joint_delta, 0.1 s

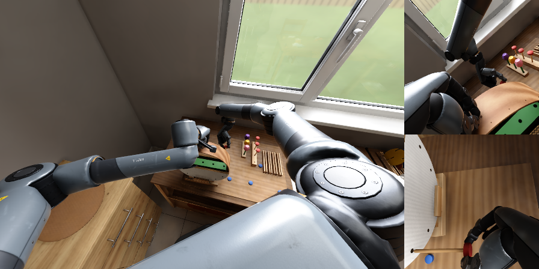R joints 58 46 -88 47 117 -74 -14, 496 -342 135, -81 3 -59, 54 41 -73, 7, tips 17 31 123, 25 63 124, 6 45 64, -14 43 56. L joints 63 27 -80 115 33 -69 64, 432 -159 329, -1 -1 -100, -73 68 0, 0, tips 16 -42 121, 24 -53 123, 6 -53 122, -13 -40 61. Torso joints 810. Base. Head -22 51. Camera 119 -27 819, 59 -24 -77, -38 -93 0

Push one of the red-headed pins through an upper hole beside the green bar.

R499491503482500494492493t505521492i498479492m500500500r500500500 L497496494490496505500500t501498500i500499500m500499501r500500497 B500500500 E500500
